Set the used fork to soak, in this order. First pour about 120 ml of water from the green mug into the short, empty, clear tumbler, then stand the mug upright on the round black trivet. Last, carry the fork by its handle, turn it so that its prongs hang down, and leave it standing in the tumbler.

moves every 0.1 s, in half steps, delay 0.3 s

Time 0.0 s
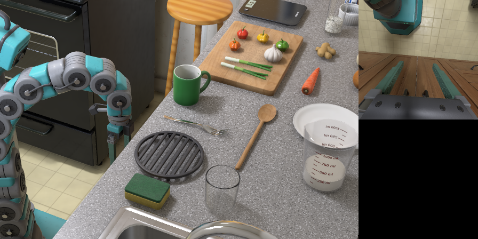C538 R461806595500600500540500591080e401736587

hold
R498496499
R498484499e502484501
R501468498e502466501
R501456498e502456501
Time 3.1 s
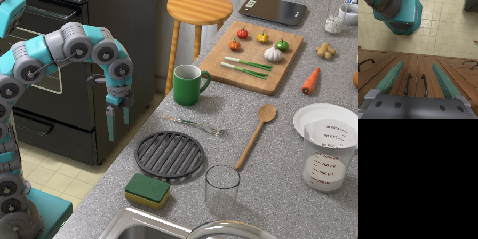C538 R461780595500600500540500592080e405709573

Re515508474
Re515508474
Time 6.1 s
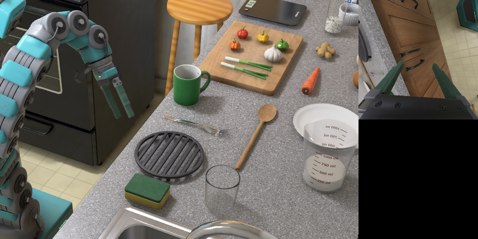C538 R466767596543580459450559563080e403711574

R513468505464460502500e484502507
R513466505464460502500e486502504
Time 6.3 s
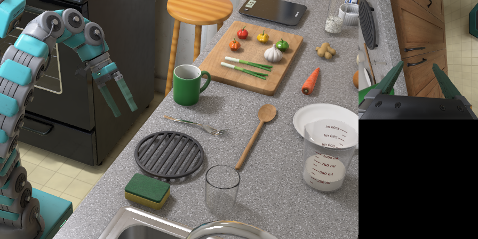C538 R467763597552574456438567541080e400711576

R515466506464458502500e495504493
R515466506464460502500e506508485
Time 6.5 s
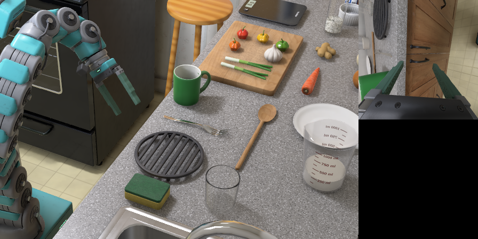C538 R468759597558568455433571521080e399711576

R517466507466460503500e510508483
R517466507465460505500e507508481
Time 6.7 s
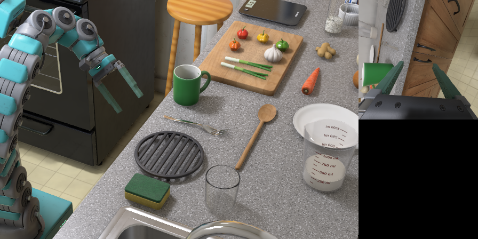C538 R470756598564563456430572500080e398712576

R516466505463460504500e509508477
R517468507462460501500
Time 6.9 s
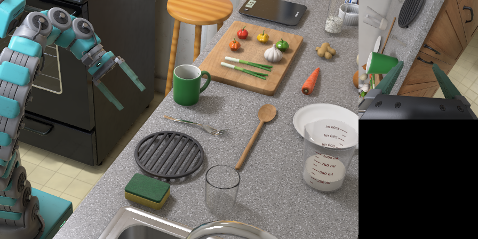C538 R472752600570558458431570480080e399713574

R517468507462460501500
R516466509464462502500e483500478
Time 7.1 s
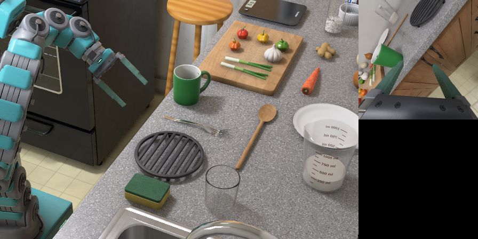C538 R474748600575553462434564460080e400714571

R517466510464462502500e479498476
R517468507464460502500e473498475
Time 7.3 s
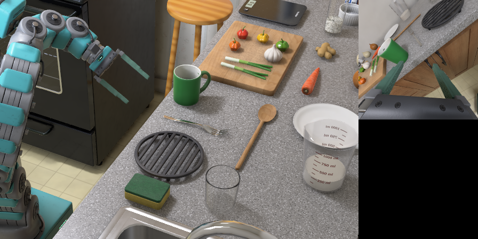C538 R476745601581548466442557442080e399714569

R516468509464458502500e474500469
R514468508462460501500e489502463
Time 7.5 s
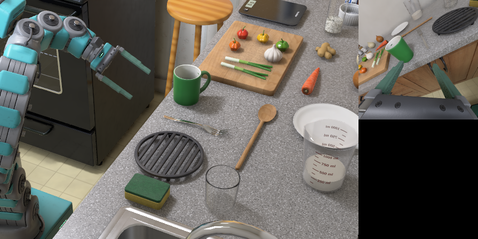C538 R477742602584546470448549430080e398714568

R514470508463460499500e504506458
R515474511466460499500
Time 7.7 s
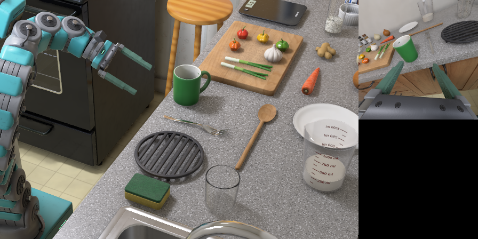C538 R479738604588542478462535414080e394714564

R511476509469466498500
R509482505475472499500
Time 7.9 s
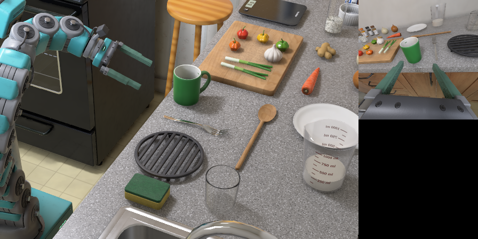C538 R480735605590540483472525407080e394714562

R507486504482480499500
R503490502489488498500
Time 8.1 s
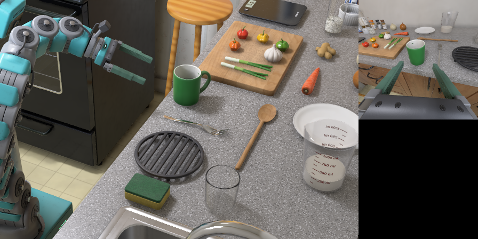C538 R482732606592538492488509401080e395715556

R500496500496494500500
hold
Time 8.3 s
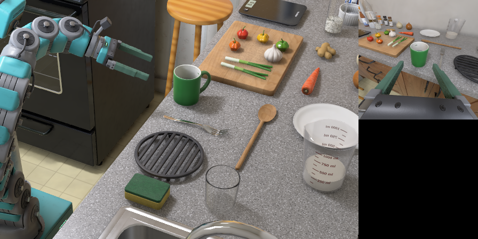C538 R483731607593538497495503400080e396715554

hold
hold
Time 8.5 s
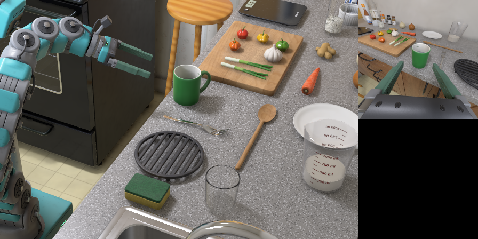C538 R483730607593537498498500400080e396715553

hold
hold
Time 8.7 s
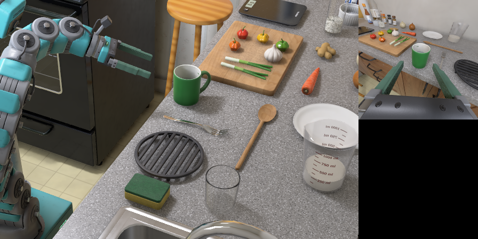C538 R483730607593537499499500400080e396716553

R498498496
hold
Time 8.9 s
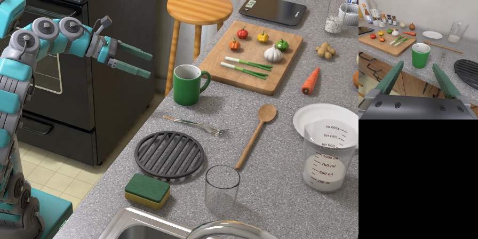C538 R483730607593537499499500400080e396716553

hold
hold
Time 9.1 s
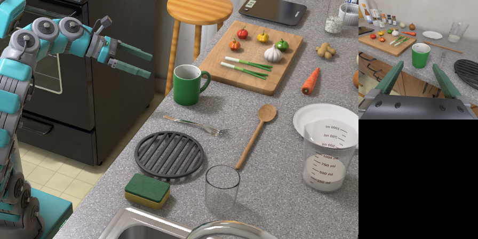C538 R483730607593537499499500400080e396716553

R506504497
R517510494
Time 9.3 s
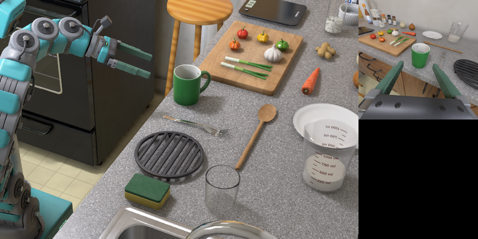C538 R483730607593537499499500400080e396716552

R530518492e525512496
R542524492e534518494
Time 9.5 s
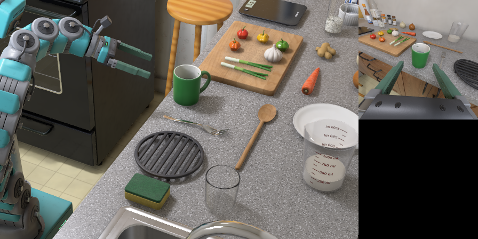C538 R483730607593537499499500400080e396716552

R554530490e536520498
R561534491e537522501
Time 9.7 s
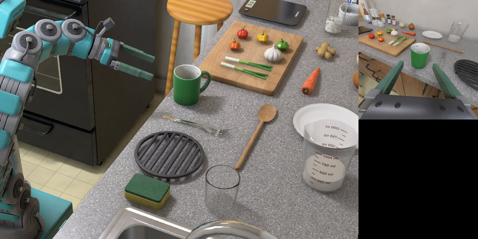C538 R487733606593537499499500400080e399717552

R561534491e536522502
R555530493e533520503
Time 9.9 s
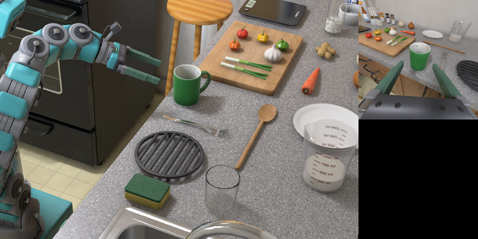C538 R493736605593537499499500400080e403719552

R549524496
R541520496
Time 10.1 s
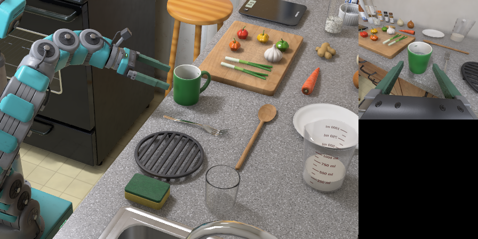C538 R500740605593538498498500400080e407722552

R533514496
R524508498
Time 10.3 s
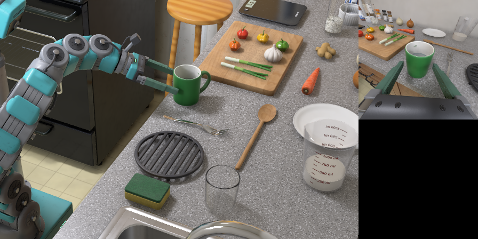C538 R506743605593538499498500400080e410723553

R515504497
R508502498
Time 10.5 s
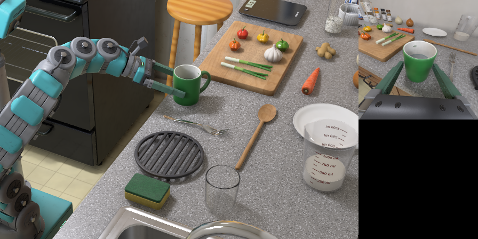C538 R509745604593538498498500400080e411724554

hold
hold
